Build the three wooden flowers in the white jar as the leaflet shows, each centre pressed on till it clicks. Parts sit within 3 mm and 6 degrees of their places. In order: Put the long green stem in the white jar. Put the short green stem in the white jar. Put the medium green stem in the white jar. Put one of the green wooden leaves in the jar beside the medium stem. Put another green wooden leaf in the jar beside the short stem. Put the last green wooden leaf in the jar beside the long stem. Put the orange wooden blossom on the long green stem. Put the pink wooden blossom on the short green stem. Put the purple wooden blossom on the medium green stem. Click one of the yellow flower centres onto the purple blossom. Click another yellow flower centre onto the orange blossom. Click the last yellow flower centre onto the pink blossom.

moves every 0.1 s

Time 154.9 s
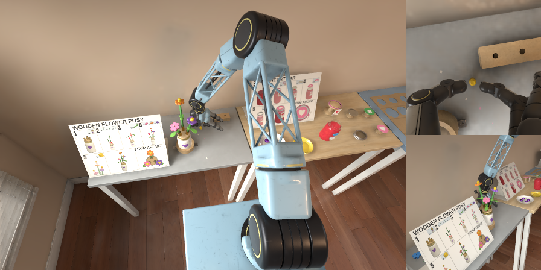C555 R497742435503598517600498495025t500475658i530625657m500523660r470624657e540576381

hold
R500502500
R500504500
R500507500
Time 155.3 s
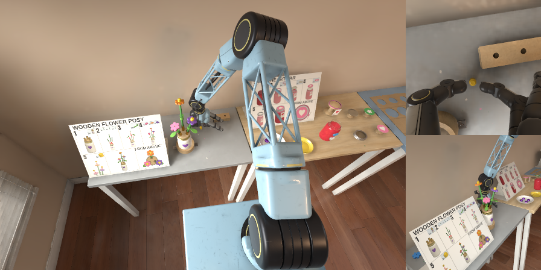C555 R497743435503598517600498495025t500475658i530625657m500523660r470624657e539577381

R500508500e492504501
R500507500e492504501
R500504500e496503501
R501502500e499501500
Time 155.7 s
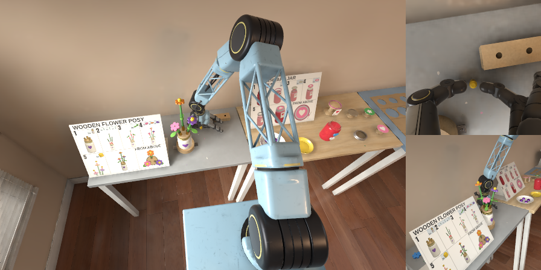C555 R497746435503599517600498495025t500475658i530625657m500523660r470624657e537579381

hold
R500500499500501500500
hold
R500500500
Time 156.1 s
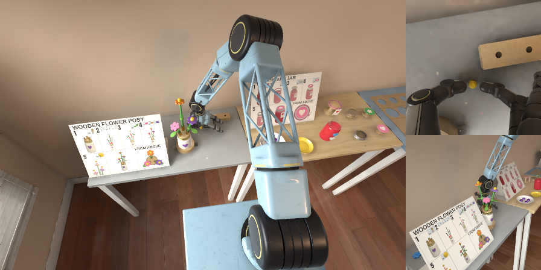C555 R497746435503598517600498494025t500475658i530625657m500523660r470624657e537579381

Rt500502500m500498500
Rt500505500m500495500
hold
Rt500504500m500495500
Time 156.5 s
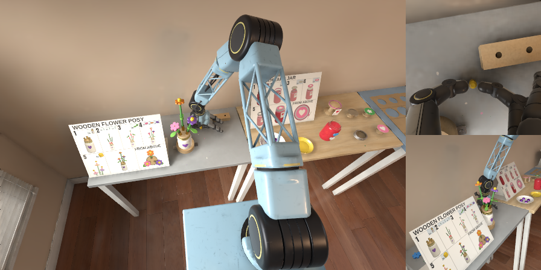C555 R497746435503598517600498494017t500479658i530625657m500518660r470624657e537579381

Rt500503500m500495500
Rt500503500m500495500
Rt500504500m500495500
Rt500504500m500495500
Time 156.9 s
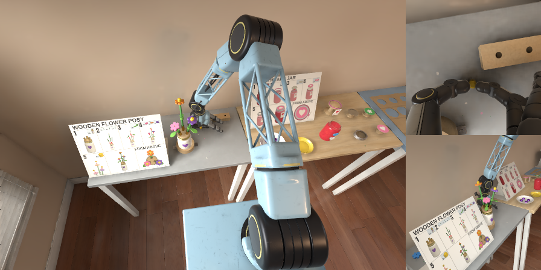C555 R497746435503598517600498494010t500481659i530625657m500514660r470624657e537579381

Rt500500499m500498499
Rt500501498i500496503m500495497r500497503
R500500500t500502497i500493506r500494505
R500497500t500504498i500493506m500494497r500493506
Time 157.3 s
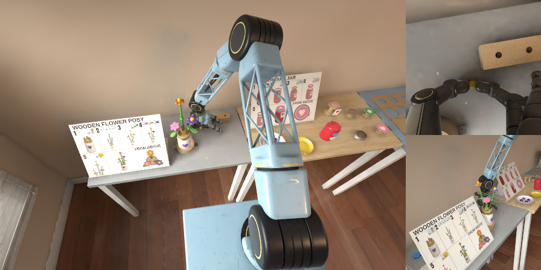C555 R497745435503599517600498494010t500481658i530620661m500514660r470621660e537578381

R500494499i500492506r500492506
R501487499500501501500t500505498i500492506m500493497r500492506
R502480498500502502500i500492506m500492496r500492506
R504472495500503503500i500492505r500492505
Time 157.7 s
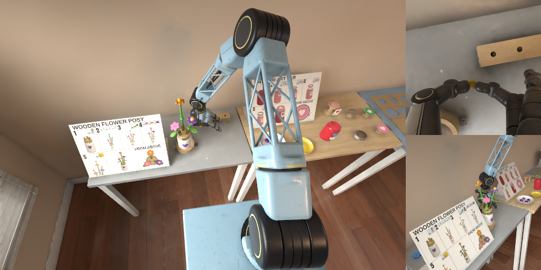C555 R498739434502599517600500492009t500481658i530611668m500514660r470612667e539574379

R505465492500503504500t500506497i500492505r500492505
R507459489501505505500i500492505r500492505
R508454486501506506500i500492505r500492505
R508451484500507506500i500493504r500492504
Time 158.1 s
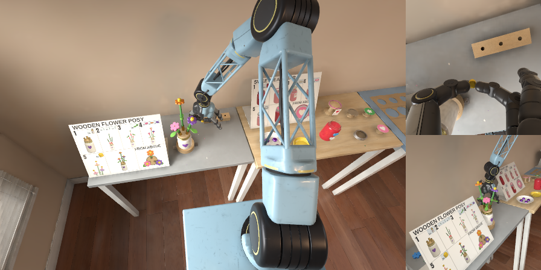C555 R500723429497598519599506486009t500481658i530603673m500514660r470603672e548559371

R506450483500507506500e525461470
R504450481500507506500e519460467
R502450479501507505500i500498500r500496501e516461464
R499451477501508503500e511463461
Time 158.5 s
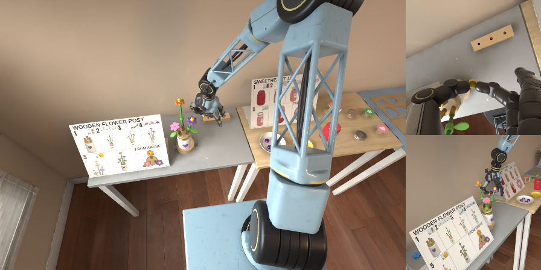C555 R502698420491597522595515474009t500481658i530597675m500514660r470595676e555541356

R496452476501508502500i500498501r500498501e504464459
R490453475501509501500e494465458
R483456474501509499500e486468459
R474463473502510497500e481476465
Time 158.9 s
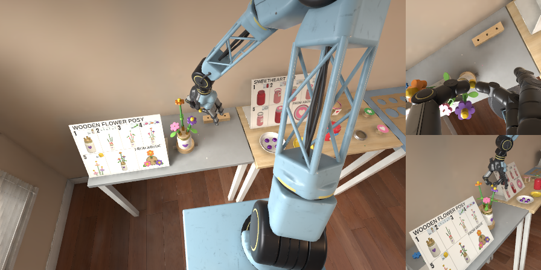C555 R497679409494596526591516461009t500481658i530596676m500514660r470595676e552526337

R468470473502510495500e475482473
R463482475502510493500e471493488
R459494477502511491500e473504506
R458507480502511490500e474517525
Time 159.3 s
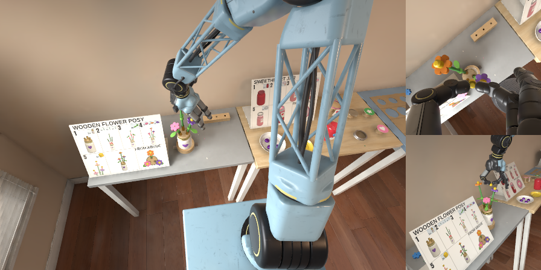C555 R481673398509595530585509447009t500481658i530596676m500514660r470595676e541522331

R459515482503511489500e473528538
R464521486503509490500e467531537
R470522490503507491500e462528528
R479520493502505493500e467521519
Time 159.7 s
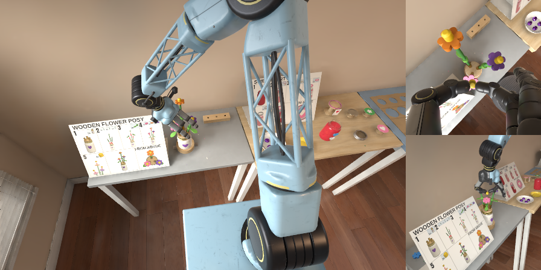C555 R467681393526591531578499437009t500481658i530596676m500514660r470595676e528533345

R488516496501503496500
R495510499501502498500
R498506500
hold
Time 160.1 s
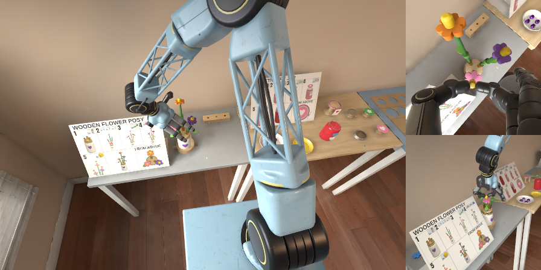C555 R465685393529590531576498435009t500481658i530596676m500514660r470595676e521538349

hold
hold
hold
hold
R501501500
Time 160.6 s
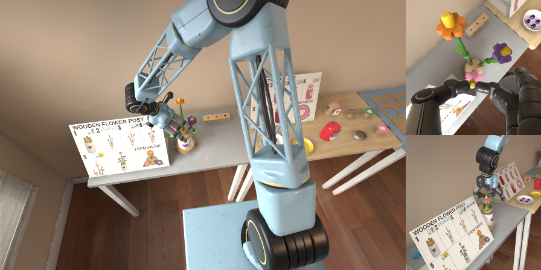C555 R465685393529590531576498435009t500481658i530596676m500514660r470595676e521538349

R502503500
R502504500499500499500
R501503500
R501503501
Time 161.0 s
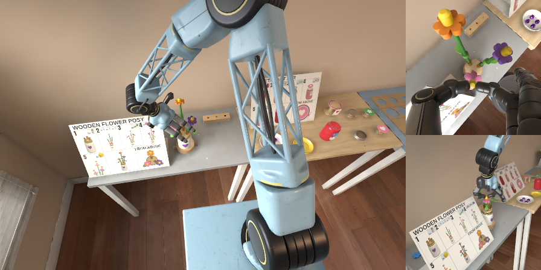C555 R466687393530590531576497435009t500481658i530596676m500514660r470595676e520539350

R501503501
R501504500
R501504500
R501503500
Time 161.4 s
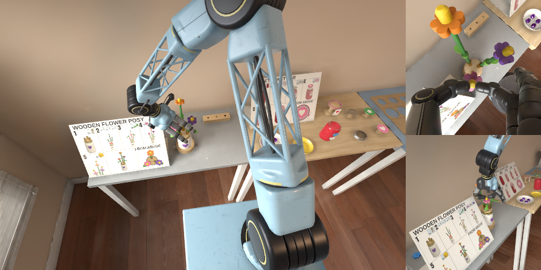C555 R466688393530590531576497435009t500481658i530596676m500514660r470595676e520540351

R501503500
R501503500
R501503501
R501504501
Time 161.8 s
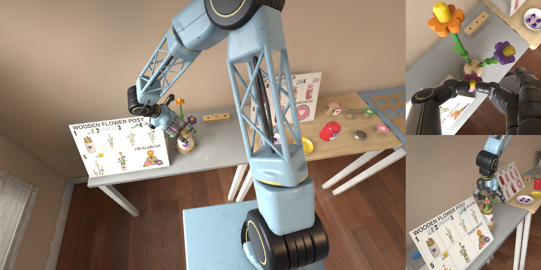C555 R466689393530590531576497435009t500481658i530596676m500514660r470595676e520541352

R500500500
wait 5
R500501500
R501502501
hold
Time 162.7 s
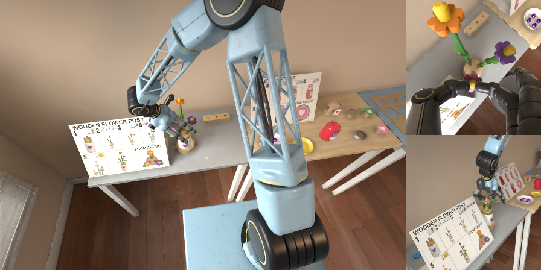C555 R466689393530590531576497435009t500481658i530596676m500514660r470595676e520541352

hold
hold
R500500500
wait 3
Rt500503499m500495498
Rt500501500m500499500
Rt500499500m500501500
hold
Rt500498500m500502500
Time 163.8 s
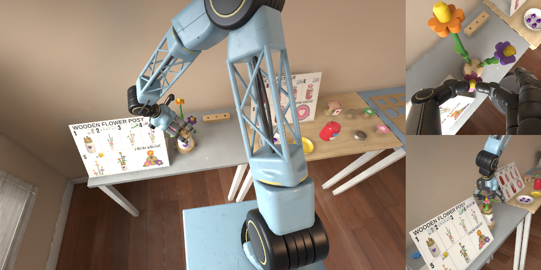C555 R466689393530590531576497435010t500481658i530596676m500514660r470595676e520541352

Rt500498500m500502500
Rt500495500m500505500
Rt500493500i500513493m500508500r500514493
Rt500493500i500520488m500509500r500520489
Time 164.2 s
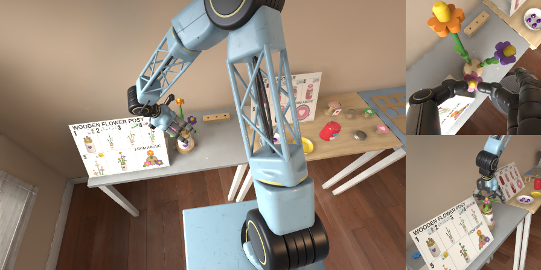C555 R466689393530590531576497435019t500477658i530598675m500519660r470597675e520541352

Ri500520487r500523486
Ri500515490r500515489
Ri500511491r500510492
Rm500501500r500505496
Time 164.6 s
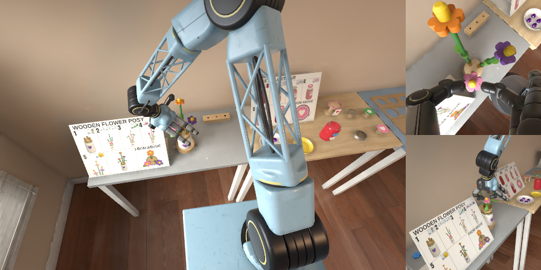C555 R466689393530590531576497435030t500472658i530620661m500525660r470618663e520541352

Ri500505496r500503497
R500499500r500505496
R500497499
R499494498
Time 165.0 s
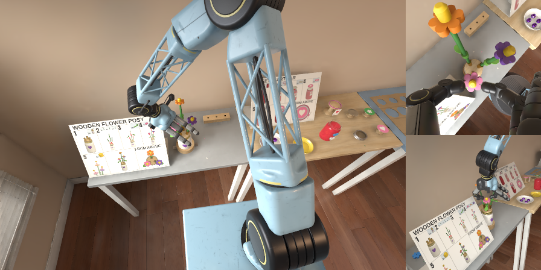C555 R466689393530590531576497435031t500472658i530625657m500526660r470623659e520540351

R499488497501498500500
R499483495502494500500
R500478491503490501500
R502476487505485501500
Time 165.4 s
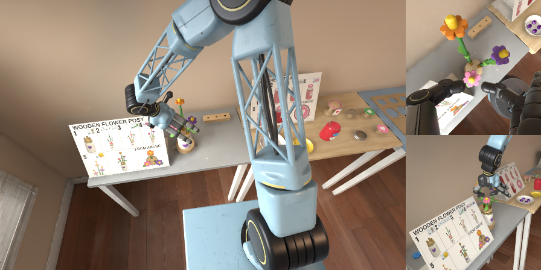C555 R466682391527590536581499442031t500472658i530625657m500526660r470624657e522535345

R503475484507480500500
R505475482508478499500
R506476481509478498500
R507477482509480497500
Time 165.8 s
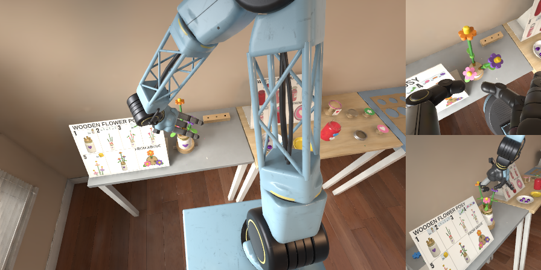C555 R467672385515585551594503467031t500472658i530625657m500526660r470624657e526522329

R506480484509483497500
R504485488507487497500
R502490492505492498500
R501494496503496499500
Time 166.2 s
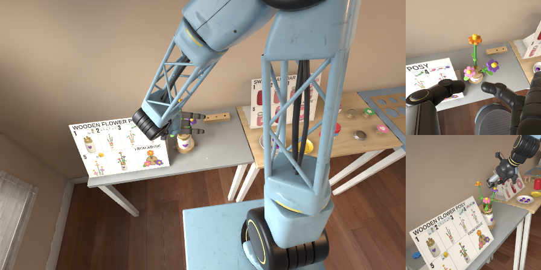C555 R469664379505577564600501491031t500472658i530625657m500526660r470624657e528516317

hold
hold
hold
hold
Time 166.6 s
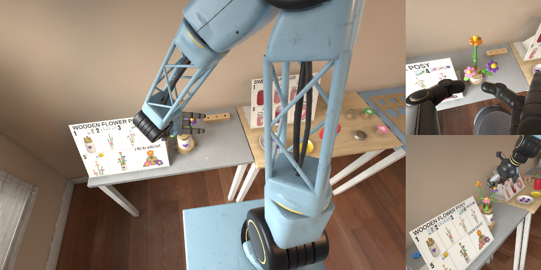C555 R469664378505576564600500493031t500472658i530625657m500526660r470624657e528515316

hold
hold
hold
hold
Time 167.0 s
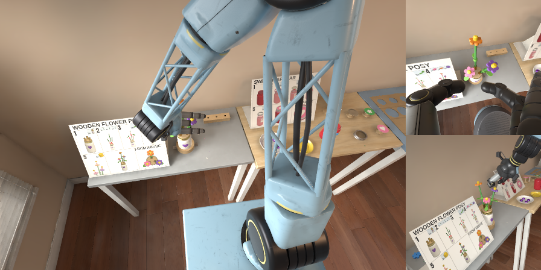C555 R469664378505576564600500492031t500472658i530625657m500526660r470624657e528515316

hold
hold
hold
hold
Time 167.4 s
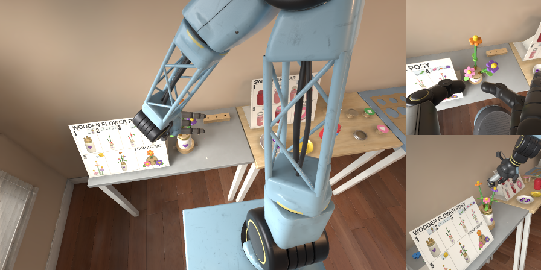C555 R469663378505576564600500492031t500472658i530625657m500526660r470624657e528515316

done
